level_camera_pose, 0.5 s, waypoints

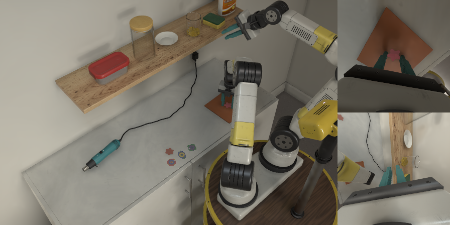R 219 936 1333, -62 65 44, -53 -76 38, 17. L 270 1425 1378, 0 100 0, 92 0 -40, 43. Camera 1444, -3 73 68, 100 4 0
R555734583438565544447424538017 L567856594500600500592500460043

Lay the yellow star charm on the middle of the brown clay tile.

L567856594500600500592500460070
